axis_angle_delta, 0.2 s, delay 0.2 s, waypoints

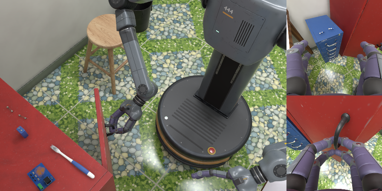R 537 -251 545, 81 -11 -58, -13 -99 1, 0, tips 23 -2 174, 22 7 175, -22 8 174, -22 -6 174. L 597 265 797, 73 -43 -53, -50 -86 0, 151, tips 22 88 176, 22 -88 176, -22 -88 176, -22 88 176. Camera 936 203 1865, -42 -31 -85, -63 77 3

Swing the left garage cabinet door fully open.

right position: -2.8 3.9 0.0; rotation: -0.05 0.08 -1.00 5.5; thumb: -0.1 1.2 -0.6; index: 0.0 -1.9 -1.0; middle: 0.0 -1.8 -0.9; ring: 0.0 1.9 -1.0
left position: 0.0 0.0 0.0; rotation: -0.06 -0.58 -0.81 0.6
